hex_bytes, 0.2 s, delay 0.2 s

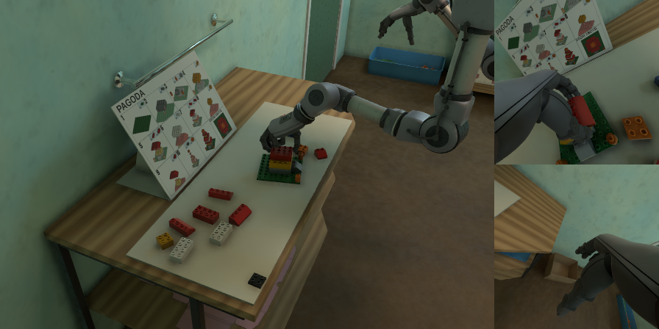R 543 590 1589, 6 100 8, -77 -1 63, 96, tips 15 -12 123, 26 105 124, 5 106 125, -16 106 122, -40 102 103. L 102 756 1120, 1 100 6, 99 0 -17, 62, tips 16 -5 124, 24 -81 125, 5 -81 125, -12 -43 56, -28 -41 51. Base. Camera 1583, 0 59 81, 100 0 0

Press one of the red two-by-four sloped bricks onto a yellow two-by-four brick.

8008008008008008000008008008008008008008008008008008008008008008007FE8007708008008002AB7F683D80080E77C80080077A8087FF8218467FE815833800800800
